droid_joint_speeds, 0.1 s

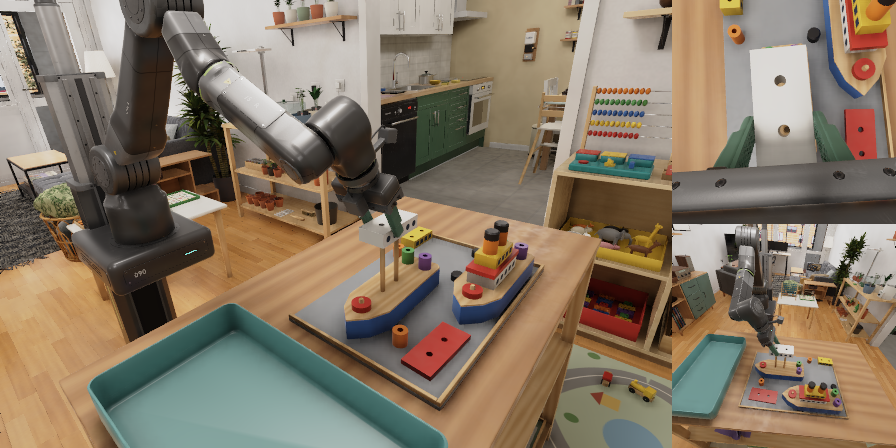R joints -5 51 69 -147 -62 78, 663 216 978, -1 49 -87, 100 1 -1, 56. Torso joints 479. Base. Camera 1042 -306 1271, -63 66 -41, 74 67 -6

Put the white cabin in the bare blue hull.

[-0.01, 0.01, 0.01, 0.01, 0.02, -0.01, 0.59, 0.000, 0.000, 0.000, 0.00]
